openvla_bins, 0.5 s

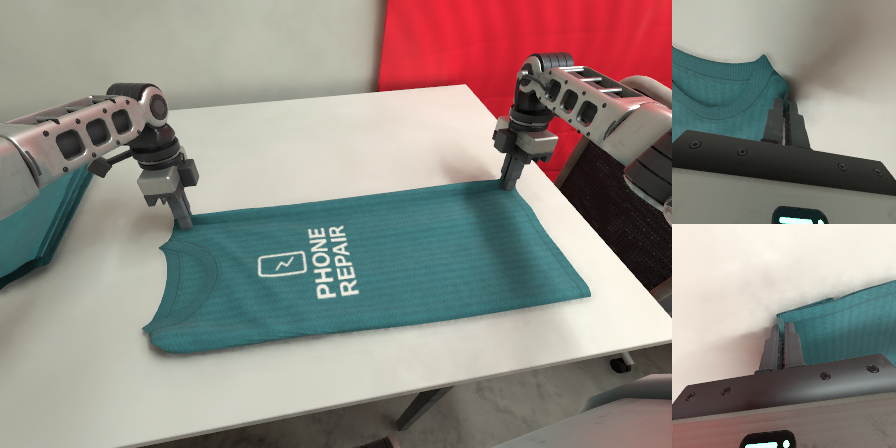R 349 -84 659, 3 78 63, 16 62 -77, 4. L -276 -7 594, 3 77 64, -16 -62 76, 5. Base. Head -16 50. Camera 1276, 0 -64 -77

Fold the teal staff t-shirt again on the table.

128 128 128 129 128 128 56 128 128 129 127 128 128 56 128 128 128 128 128
